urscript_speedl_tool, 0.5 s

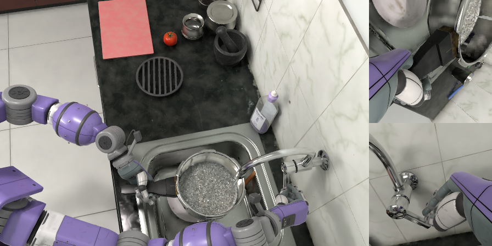R 312 935 261, 17 65 74, 99 -11 -13, 0, tips 14 45 122, 22 53 125, 3 50 125, -12 51 122. L -55 1035 243, 35 -15 -92, -41 -91 0, 0, tips 13 -60 110, 21 -46 95, 6 -39 63, -8 -33 61. Camera 1180, 3 90 44, 100 -4 0

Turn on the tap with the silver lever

speedl(in_tool([0.000, 0.000, 0.000, 0.00, 0.00, 0.00]), a=5) # right
rq_move(255) # right
set_thumb([0.000, 0.000, 0.000]) # right
set_index([0.000, 0.000, 0.000]) # right
set_middle([0.000, 0.000, 0.000]) # right
set_ring([0.000, 0.000, 0.000]) # right
speedl(in_tool([0.000, 0.000, 0.000, 0.00, 0.00, 0.00]), a=5) # left
rq_move(254) # left
set_thumb([0.000, 0.000, 0.000]) # left
set_index([0.000, 0.000, 0.000]) # left
set_middle([0.000, 0.000, 0.000]) # left
set_ring([0.000, 0.000, 0.000]) # left
